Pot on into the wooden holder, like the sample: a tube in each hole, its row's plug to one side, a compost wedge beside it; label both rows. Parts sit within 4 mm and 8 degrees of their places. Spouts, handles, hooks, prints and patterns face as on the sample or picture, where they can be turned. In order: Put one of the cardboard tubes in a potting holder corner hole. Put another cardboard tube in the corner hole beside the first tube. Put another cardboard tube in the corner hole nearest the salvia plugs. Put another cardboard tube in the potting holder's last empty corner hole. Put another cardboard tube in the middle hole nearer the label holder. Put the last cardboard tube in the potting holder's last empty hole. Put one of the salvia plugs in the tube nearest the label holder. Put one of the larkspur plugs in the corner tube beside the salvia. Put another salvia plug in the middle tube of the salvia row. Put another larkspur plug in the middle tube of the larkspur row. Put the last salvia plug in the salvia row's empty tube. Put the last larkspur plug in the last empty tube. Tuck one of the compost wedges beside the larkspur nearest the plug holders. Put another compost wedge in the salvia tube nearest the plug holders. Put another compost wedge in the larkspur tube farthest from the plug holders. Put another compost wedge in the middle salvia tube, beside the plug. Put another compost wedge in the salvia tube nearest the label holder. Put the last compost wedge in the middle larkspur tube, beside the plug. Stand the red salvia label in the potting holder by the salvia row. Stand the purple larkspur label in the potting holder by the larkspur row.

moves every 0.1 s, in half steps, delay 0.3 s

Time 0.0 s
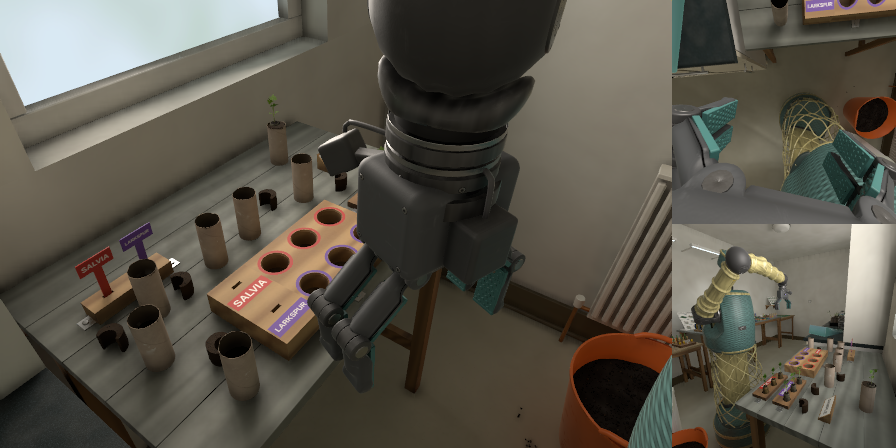C539 R515572304499600499584501554112e578508406

hold
B501500505
B503500519
B506500536
R497502497 B508500552
B510501562
B511501566
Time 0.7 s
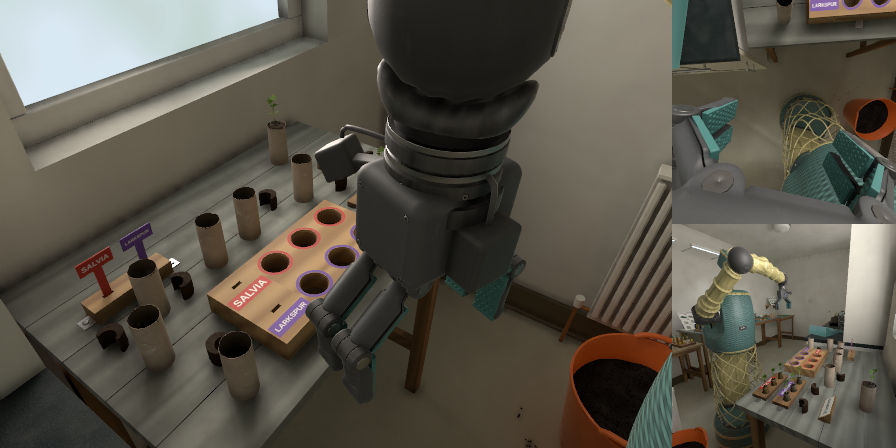C539 R514572301499600499582501557112e575508405

B510501562
B509501554
B507500542
B504500525
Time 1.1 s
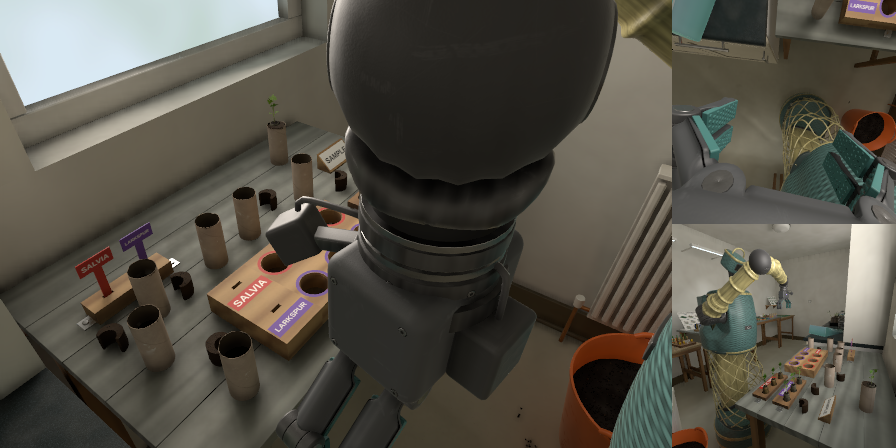C539 R510572284500600499570501571112e552508398

R501498502
hold
hold
hold
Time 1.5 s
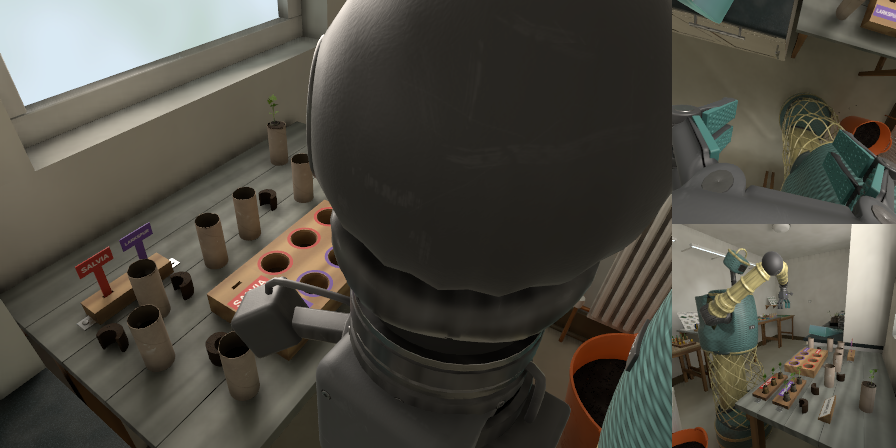C539 R510572274500600499562501578112e537508390

hold
hold
hold
R494504509500500500460
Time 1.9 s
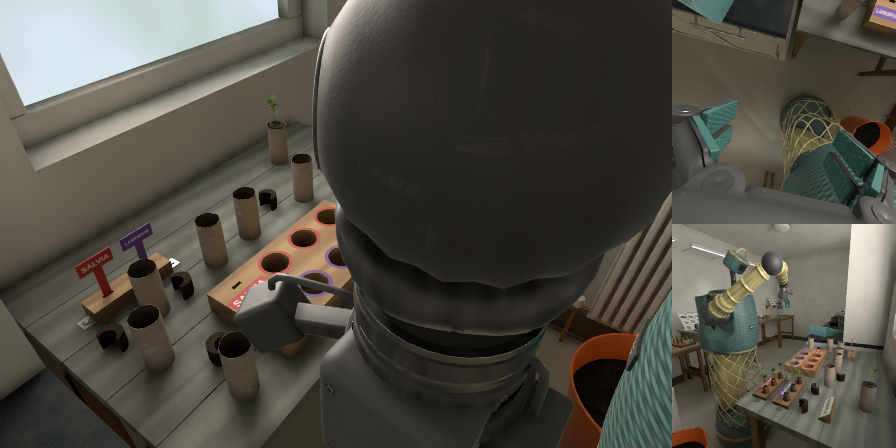C539 R510572274500600499562501578112e537508391

R486512523500500500460
R472522544500500500460
R461530562
R453538576500498500500
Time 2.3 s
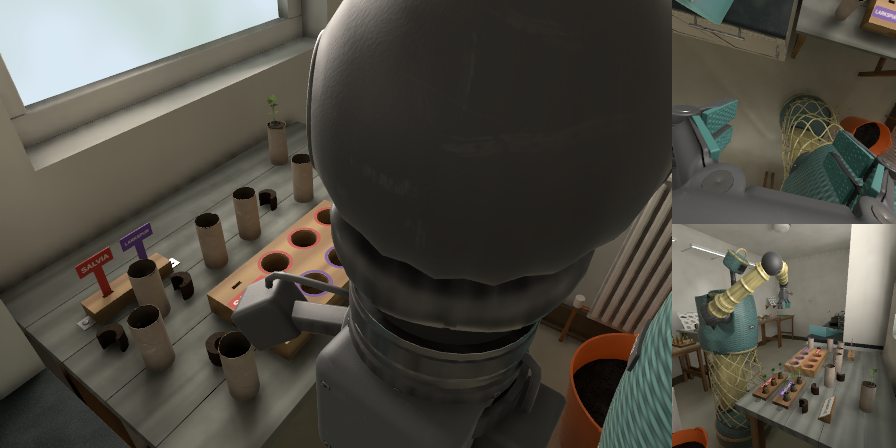C539 R509573275500600499562501578112e537508391

R446542585500498500460
R443542588500498500484
R444542586
R444542586
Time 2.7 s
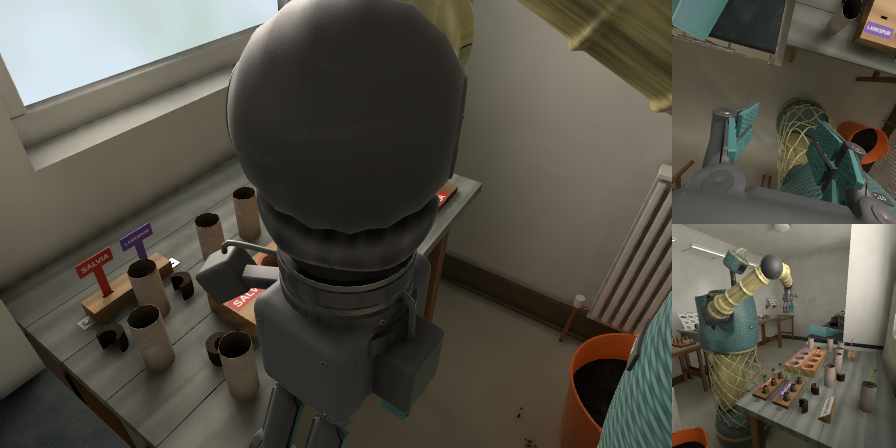C539 R500580289500600499562501579070e538514401

R444542586501498502500
R446544587
R446544587500498500500
R444544586500498500500
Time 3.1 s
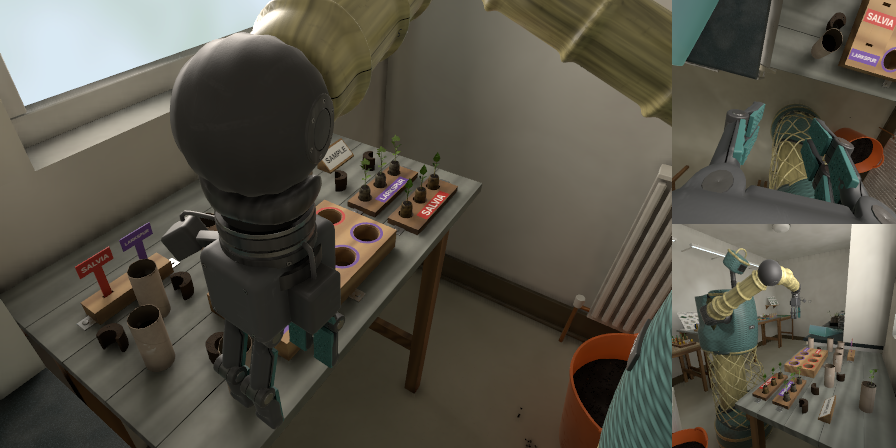C539 R488589308500600499561501579060e541524414

R445546582
R448554577502498501500
R455562569
R468568551501498502500
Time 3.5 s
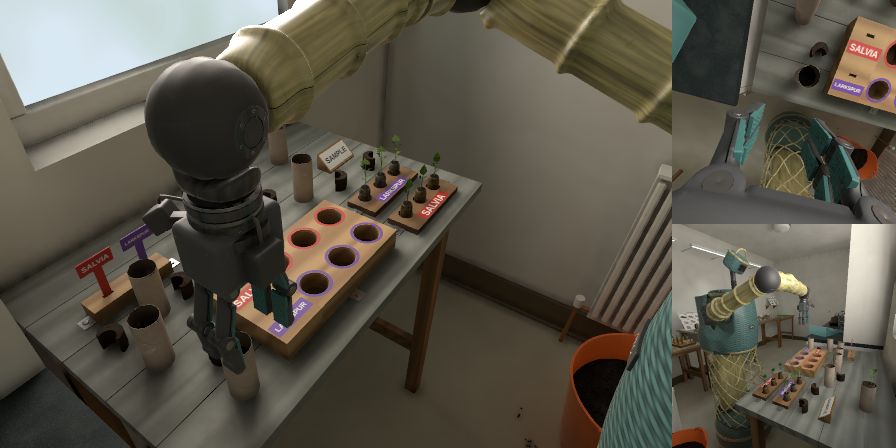C539 R476599327500600498560501580060e544533424

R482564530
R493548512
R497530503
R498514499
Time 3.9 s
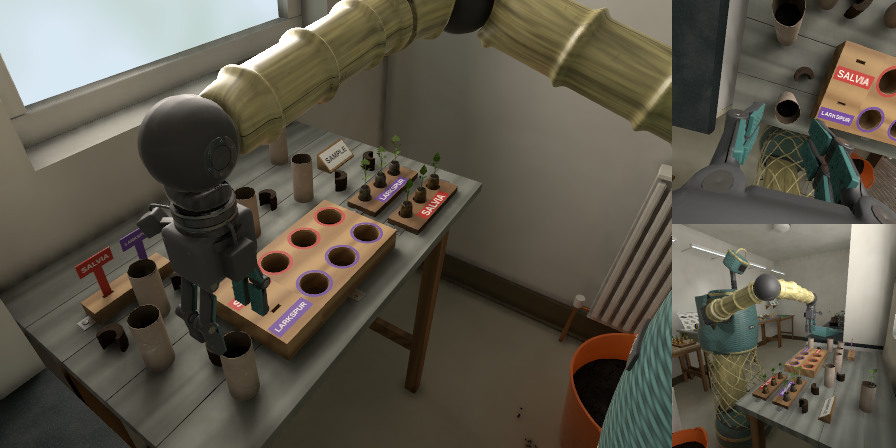C539 R467613340500600499558501581060e546541430

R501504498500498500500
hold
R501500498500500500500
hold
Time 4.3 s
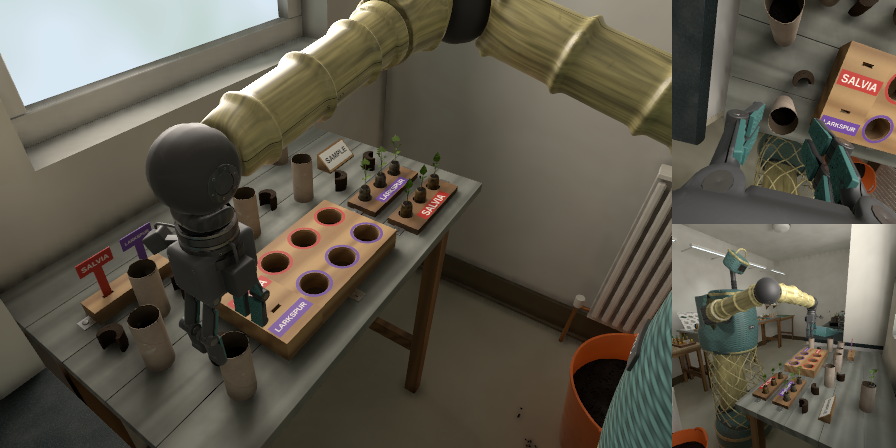C539 R466619341500600499558501581060e545545431

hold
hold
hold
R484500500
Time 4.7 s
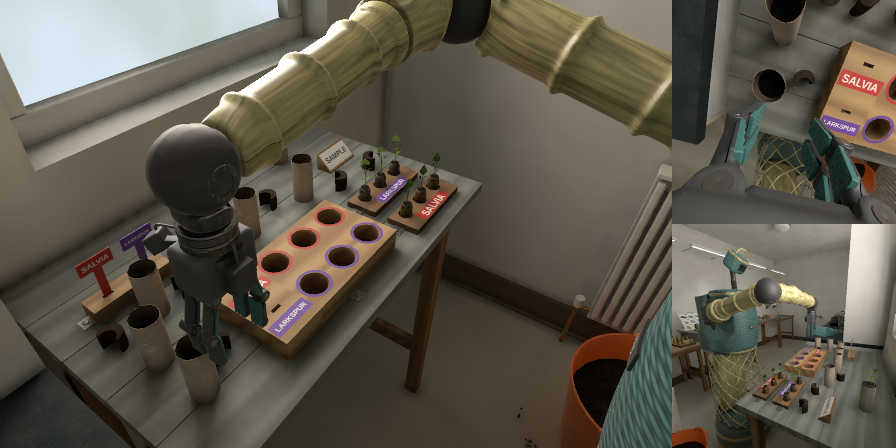C539 R466619341500600499558501581060e545545431

R465502499
R445506496
R437508496
R445508498
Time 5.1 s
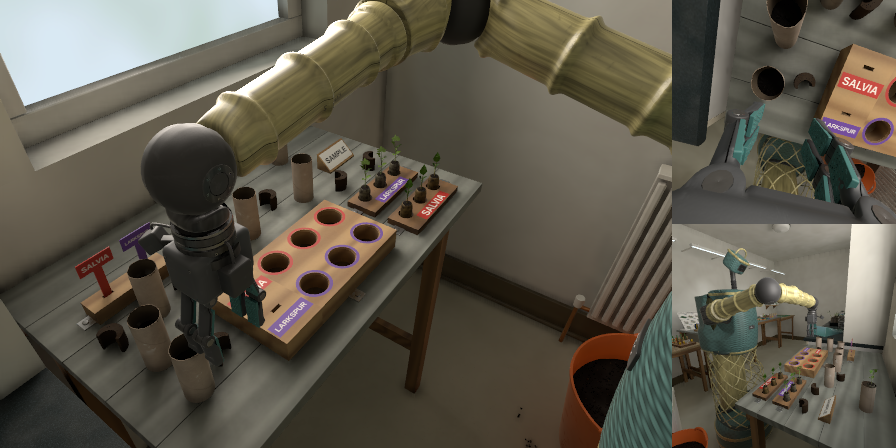C539 R464619341500600499558501582060e545546430

R461506498501500502500
R482502499
hold
hold
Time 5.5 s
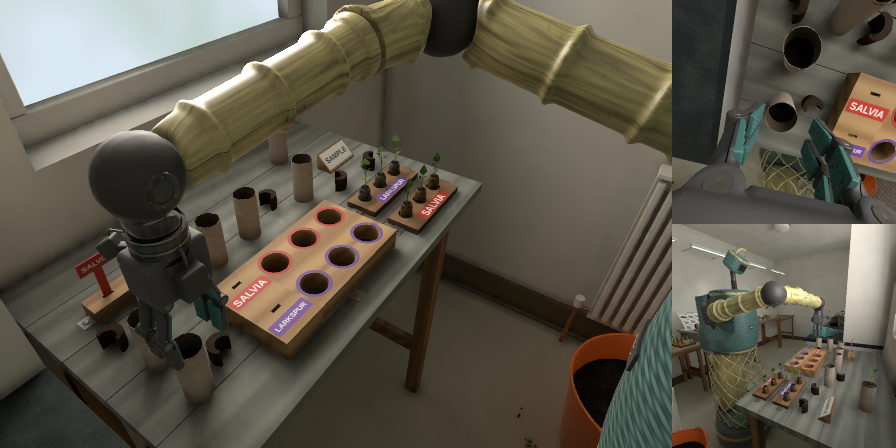C539 R452620341500600499558501581060e539548424

R500500500
R500502500
R500512500
R500522500
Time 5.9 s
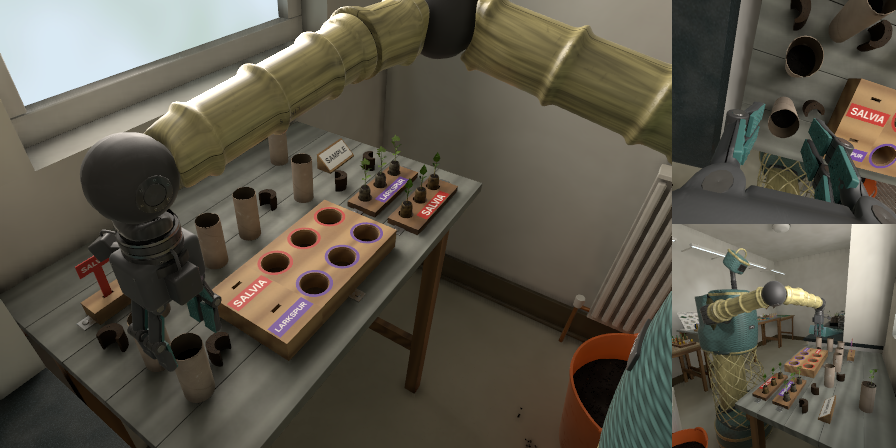C539 R451620340499600499558501581060e538548422

R500530500
R500532500
R500526500
R500516500
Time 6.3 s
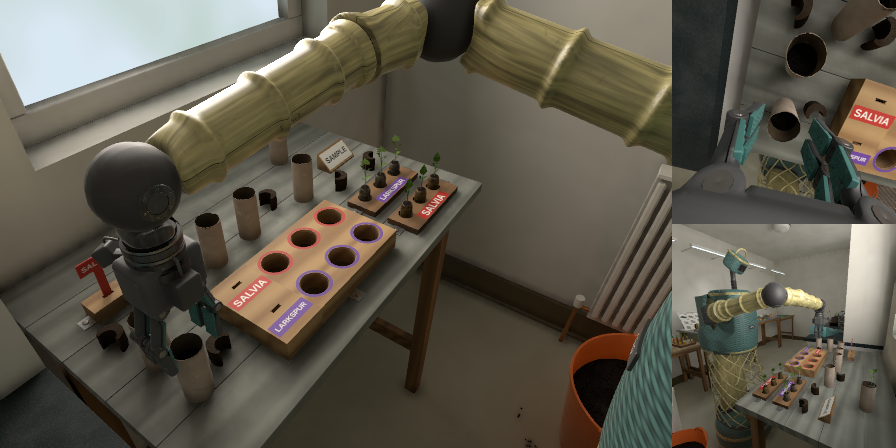C539 R451624340499600499558501581060e537549423

R500508500
hold
hold
R501498498500500500480
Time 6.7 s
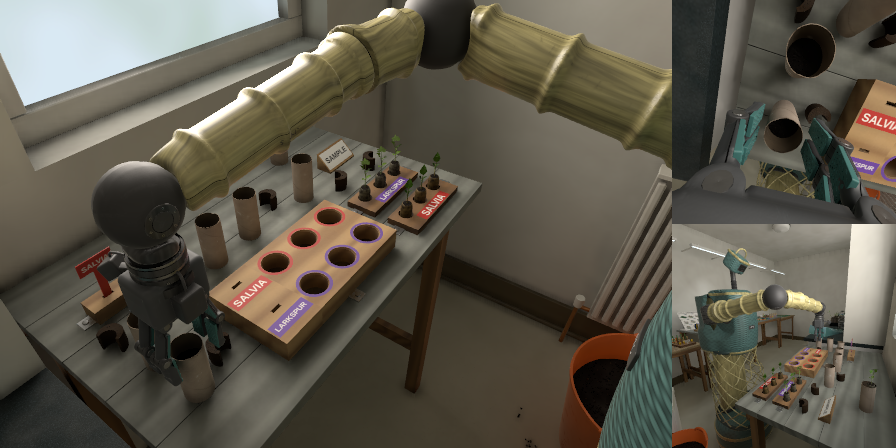C539 R451629341499600499558501581060e537552423

hold
R500500500
hold
hold
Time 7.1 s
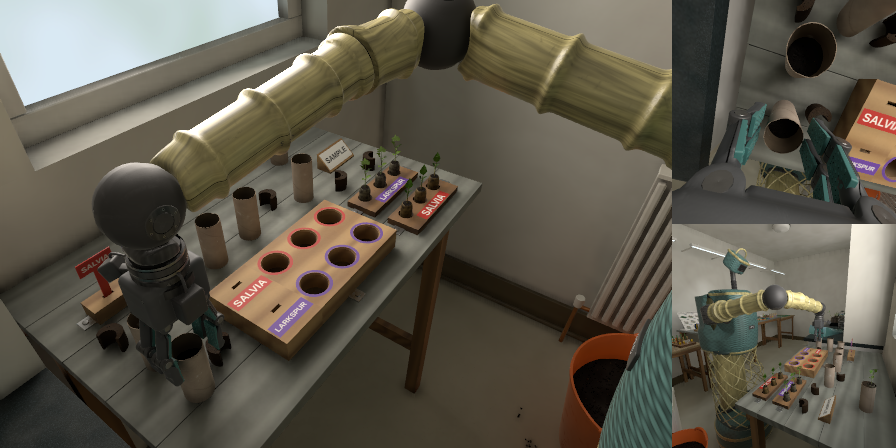C539 R451629340499600499558501581057e537552423

hold
R500484500e501502502
R500462500e504488501
R503436503
R510422509
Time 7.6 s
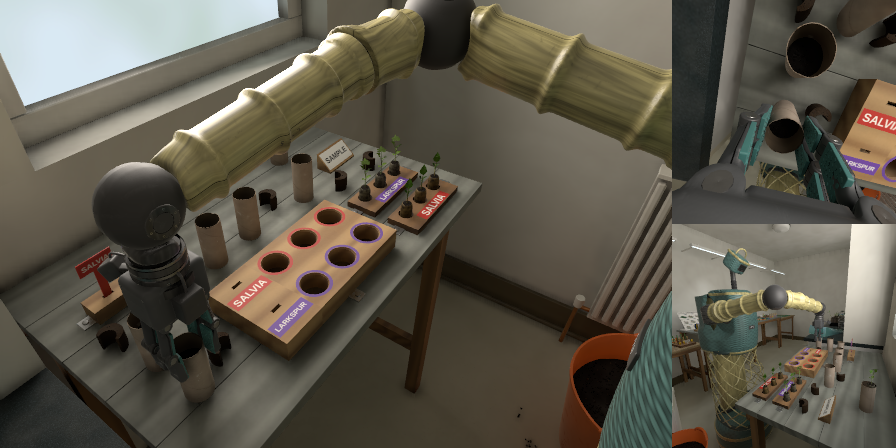C539 R451629340499600499558501581042e537552423

R530428529
R552446553
R567468574
R576484580
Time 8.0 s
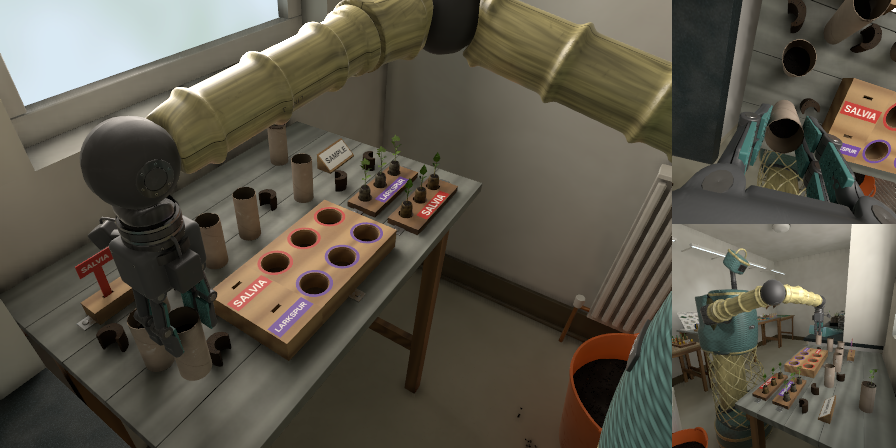C539 R452615342499600499558501581042e539547424

R580498581
R579504583
R579510583e589512571
R577512583e586516565
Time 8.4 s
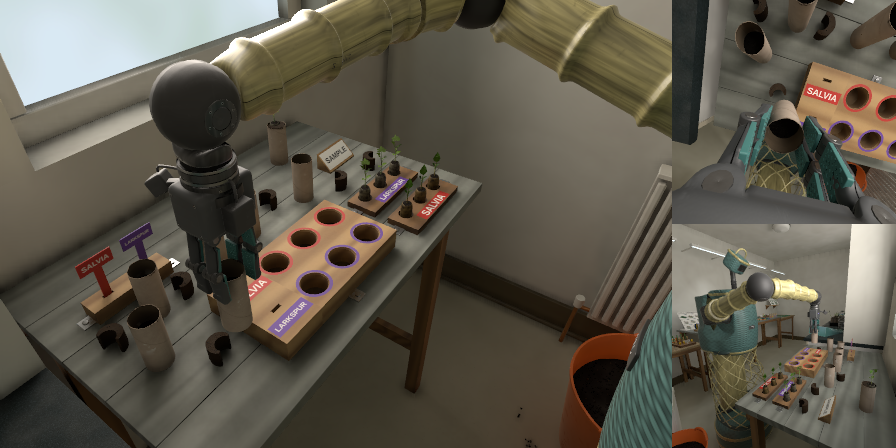C539 R467609357498600499558501581042e553542437

R571518575
R560522562
R539526539
R520524520
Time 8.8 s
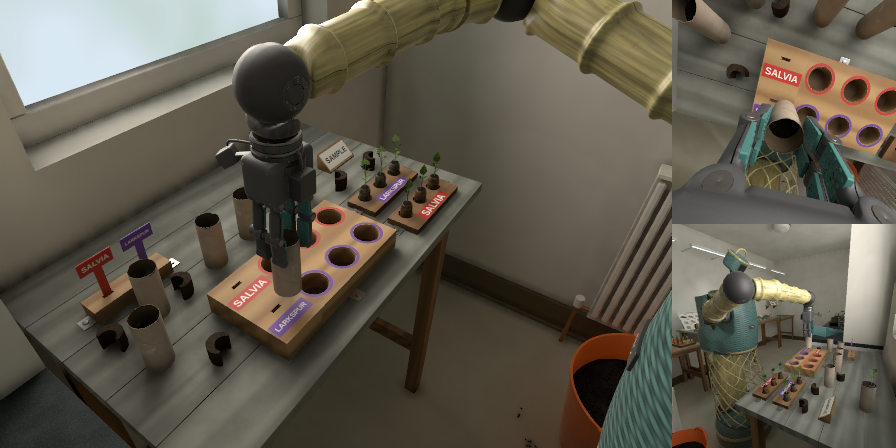C539 R483611375498600499558502581042e572543452

R507516506501500498500
hold
hold
R501506498
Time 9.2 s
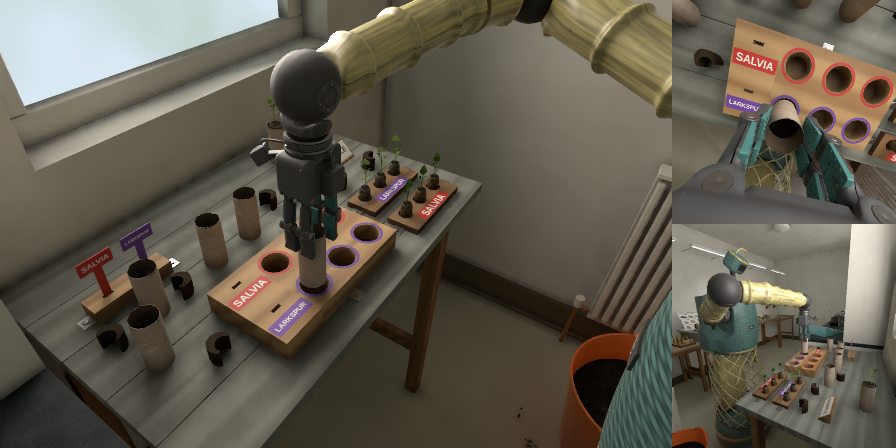C539 R491616382499600499558501582042e583546459

R501514498
R501522498
R502528499
R500534500
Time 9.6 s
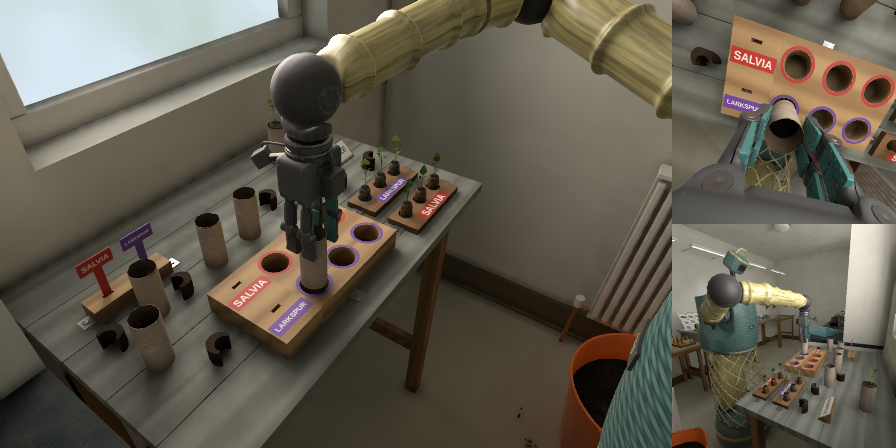C539 R491617382499600499558501581042e583546459

R500536500
R501528498
R501518498500500500518
R500508500
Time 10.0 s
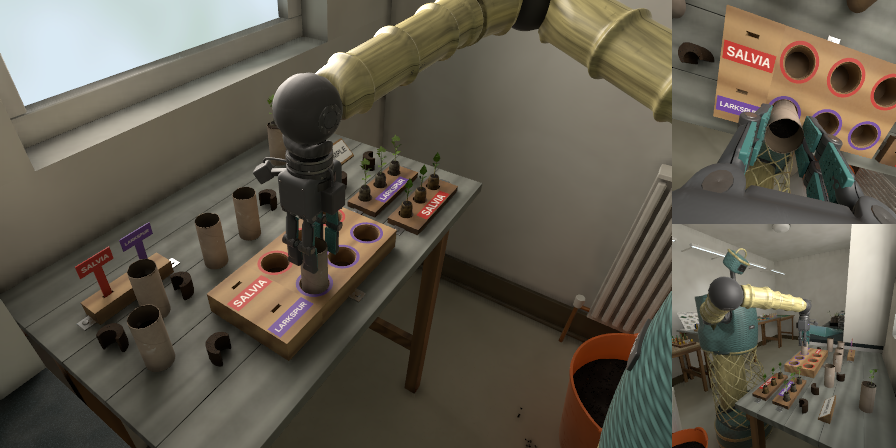C539 R491623382499600499558501581042e582549459

hold
hold
hold
hold
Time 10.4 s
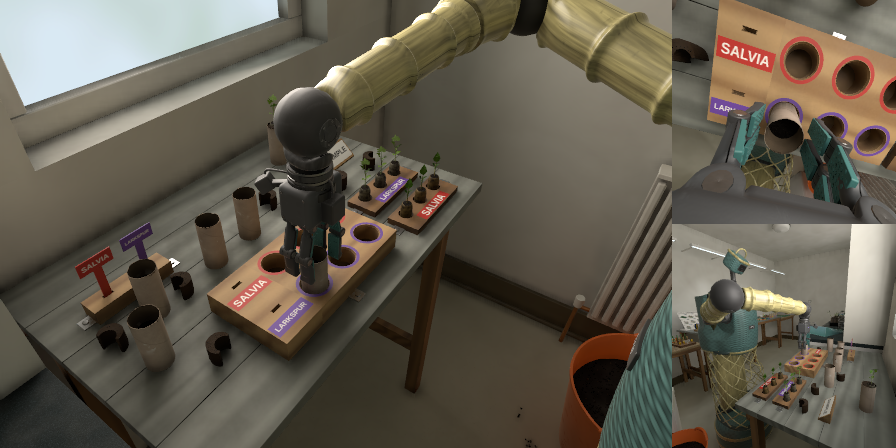C539 R491627382499600499558501581058e581551460

R500482500e502498501
R497464497e501490498
R480448488
R458440478
R431452465
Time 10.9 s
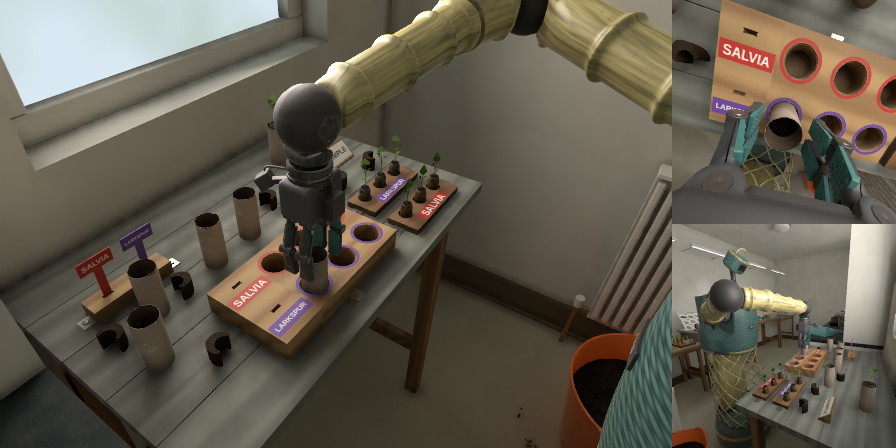C539 R491624382499600499558501581060e581551460

R411472453
R401490446
R397498445
R399504446e412514433
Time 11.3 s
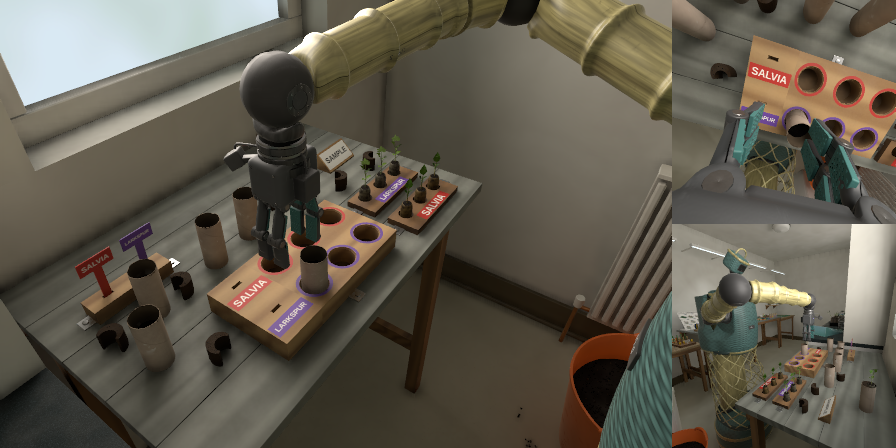C539 R483614378499600499558501581060e575546455

R398508448
R398512448
R400514448
R411518453
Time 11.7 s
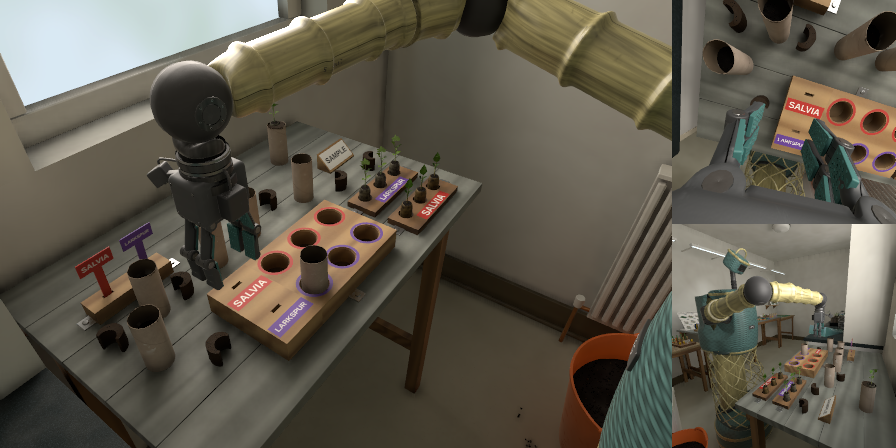C539 R459613366500600499558500581060e555546441

R425522461
R450524476
R474524489
R492516498
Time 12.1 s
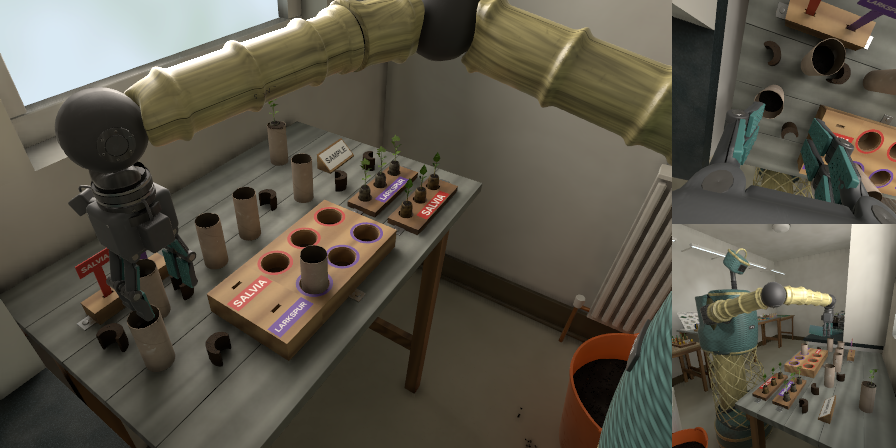C539 R438617355501600499558500581060e539549424

hold
R500500500
hold
R500502500
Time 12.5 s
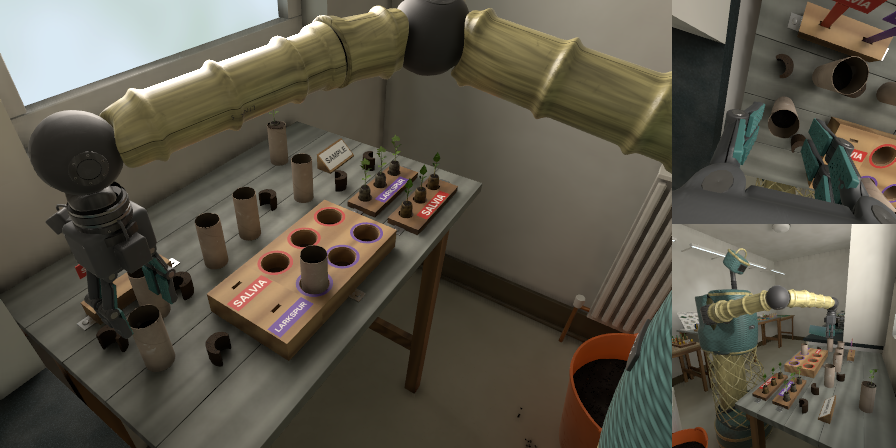C539 R433621353500600499558501581060e533553418

R500512500
R500522500
R499530498
R499532498
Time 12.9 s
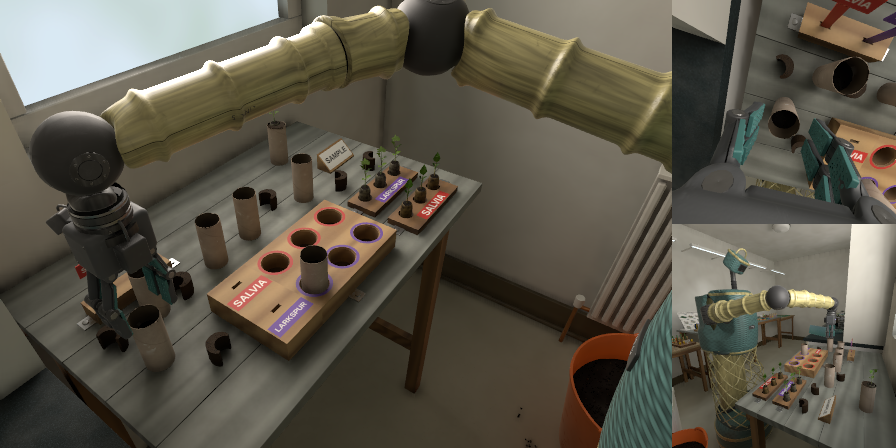C539 R433621353500600499558501581060e534553418

R500526500
R502516501
R502508501
hold
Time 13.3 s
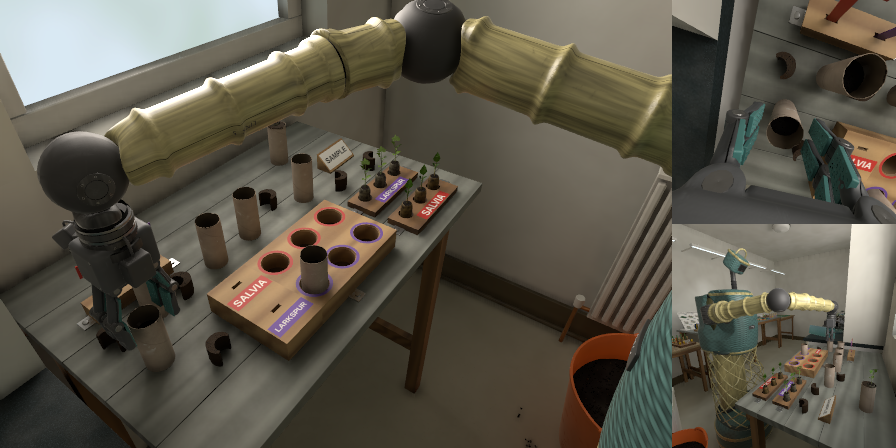C539 R433627353500600499558501581060e533556418

hold
R500498500500500500480
hold
hold
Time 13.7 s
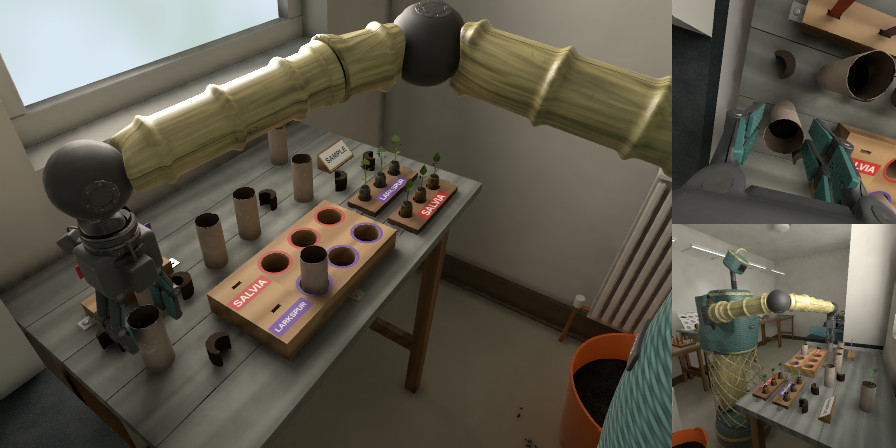C539 R433629353500600499558501581060e533557418

hold
hold
R501500498
hold
hold
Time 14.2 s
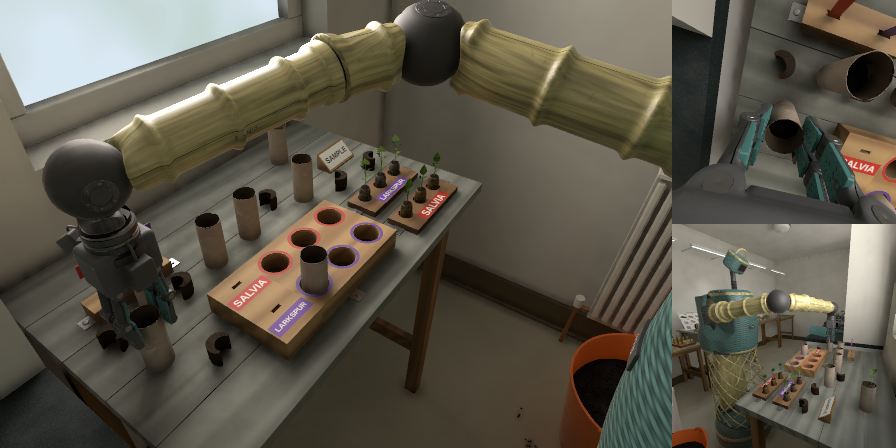C539 R433629353500600499558501581042e533557418

hold
R500482500
R500462500
R503436503
R510422509
R529426531
R552446553
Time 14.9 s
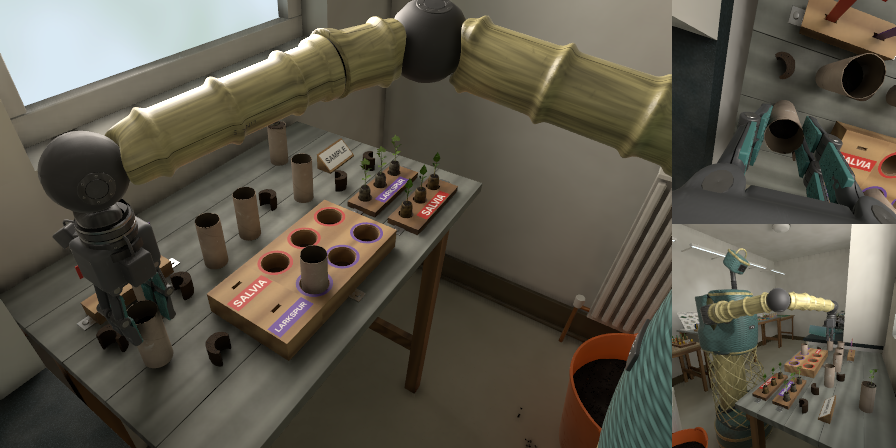C539 R433625353500600499558501581042e533555418

R569468574
R577486583
R579498583e580500581
R579506583e581506578
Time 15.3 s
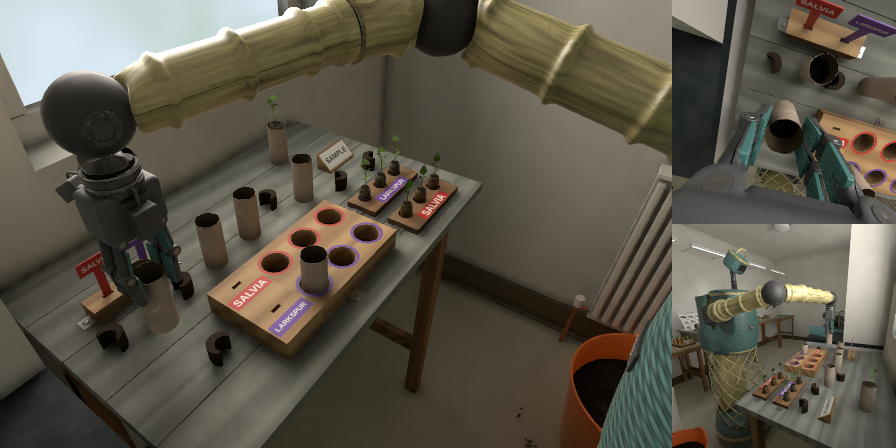C539 R439611359499600500558501582042e540547425

R579510585e582508572
R577512583
R571518573
R560522562
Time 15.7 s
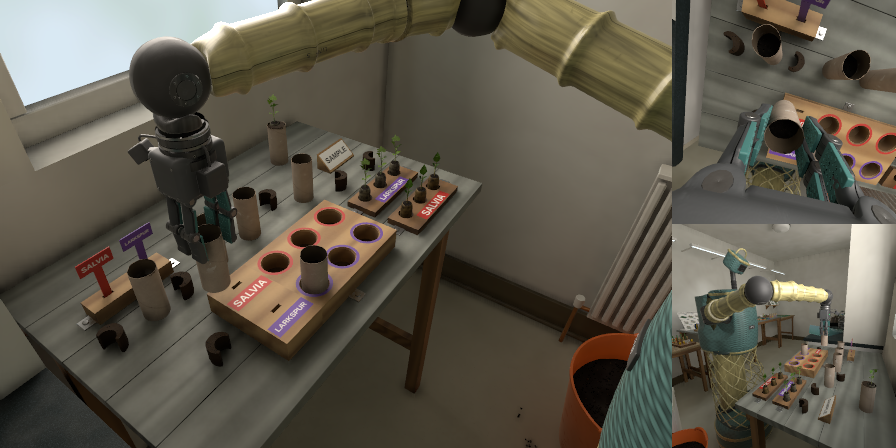C539 R456609376499600499558501582042e557545442

R539524541
R519524522
R507516506
R502506501
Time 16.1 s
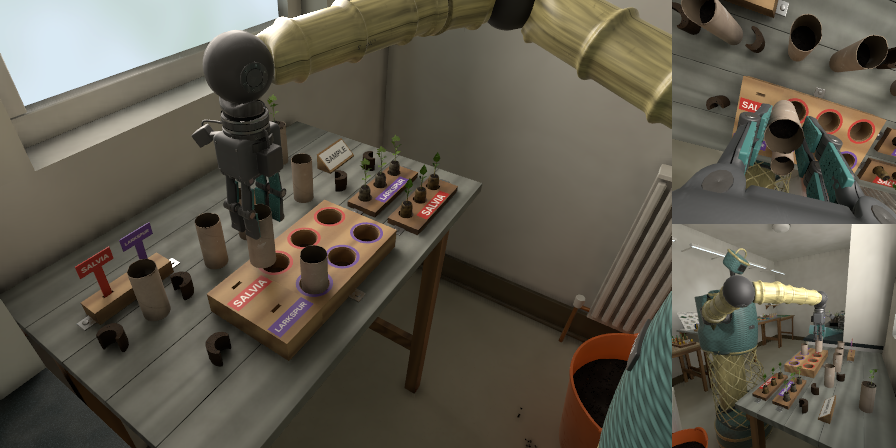C539 R471613392499600499558501582042e573547454

hold
hold
R501506498
R501514498
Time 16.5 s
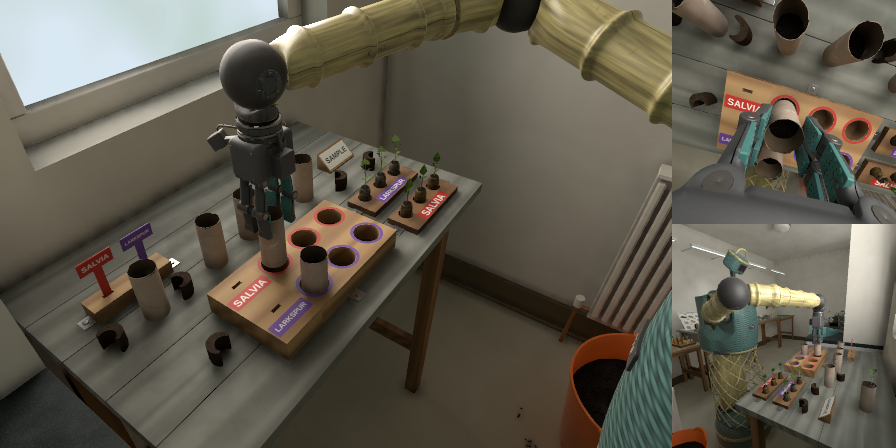C539 R473616395499600499558501581042e576549456

R502522499
R500528500
R500532500
R500534500
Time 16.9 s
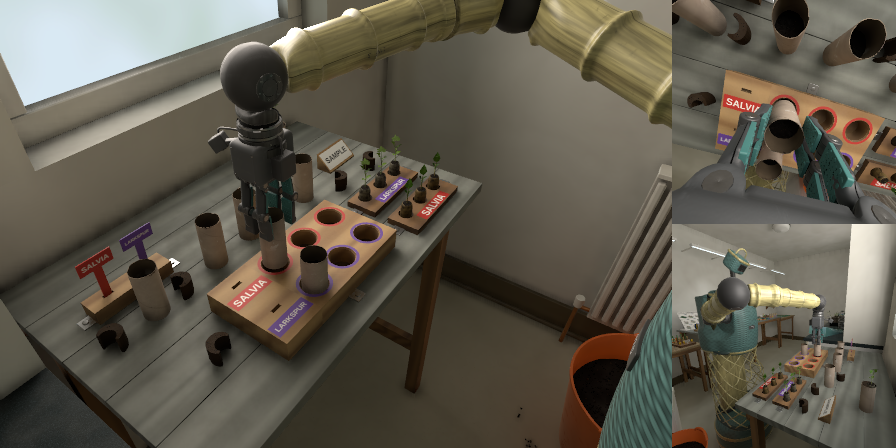C539 R474617395499600499558501581042e576549456

R501526498
R501518498500500500517
hold
hold
